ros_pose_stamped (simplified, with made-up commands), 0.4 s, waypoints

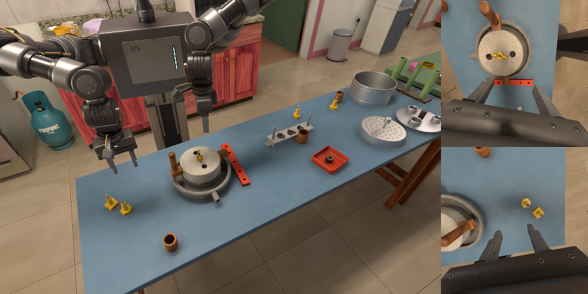R 503 -158 191, 0 0 -100, 20 -98 0, 53. L 412 128 240, 0 0 -100, -99 13 0, 79. Base. Camera 1101 12 762, -71 17 -68, 26 97 -2
right_pose: {position: {x: 0.5034, y: -0.1584, z: 0.1912}, orientation: {x: -0.995, y: -0.101, z: -0.001, w: 0.002}}
right_gripper: {position: 0.0526}
left_pose: {position: {x: 0.4123, y: 0.1278, z: 0.2398}, orientation: {x: 0.660, y: -0.751, z: 0.001, w: 0.001}}
left_gripper: {position: 0.0795}
base: {forward: 0.0000, left: 0.0000, turn_left: 0.000}

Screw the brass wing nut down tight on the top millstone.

finished: true
